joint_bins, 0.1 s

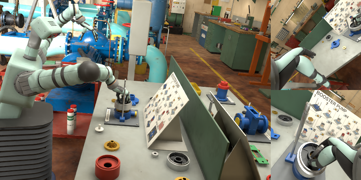R joints 123 66 -102 116 86 -81 145, 590 -151 98, 15 23 -96, 86 -51 1, 17, tips 13 20 104, 12 61 105, 5 37 53. L joints 129 97 -60 113 144 -115 79, 447 273 357, 0 0 -100, -99 17 0, 81, tips 13 10 103, 18 -89 104, 3 -90 105. Torso joints 126. Base. Camera 192 -1436 690, 32 88 -36, 95 -30 10

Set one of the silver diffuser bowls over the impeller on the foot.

128 128 128 128 128 128 128 7 128 128 128 128 128 128 128 128 128 128 128 128 128 128 128 128 255 128 128 128 128 128 128 128 128 128 128 128 128 128
